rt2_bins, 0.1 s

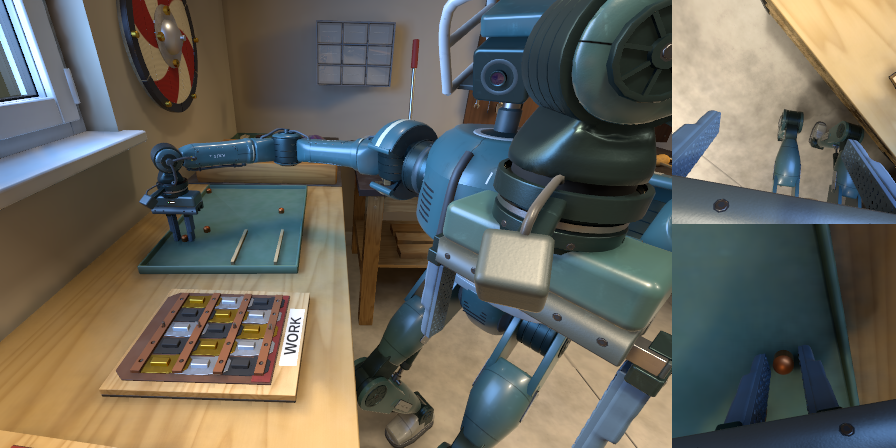R 494 -532 22, -1 1 -100, 80 -60 -1, 27. L 415 243 250, 0 0 -100, 0 -100 0, 110. Base. Camera 613 307 455, -52 -72 -46, -82 58 2

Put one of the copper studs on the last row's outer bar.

0 128 128 128 128 128 128 255 128 128 128 128 128 128 0 128 128 128
